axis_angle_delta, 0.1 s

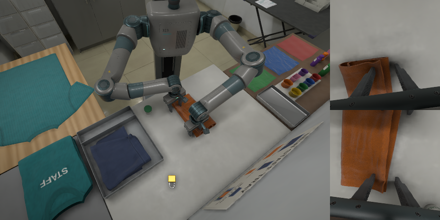R 464 -38 817, -6 11 -99, 42 -90 -12, 62. L 644 48 817, -5 12 -99, 42 -90 -13, 62. Base. Camera 1015 -195 1715, -51 8 -85, 14 99 1

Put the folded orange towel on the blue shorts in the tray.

right position: -0.1 0.2 -0.3; rotation: 0.33 0.94 0.08 0.1; gripper: 5.3
left position: -0.1 0.2 -0.3; rotation: -0.85 0.53 0.01 0.5; gripper: 5.3
base: 0.0 0.0 0.0
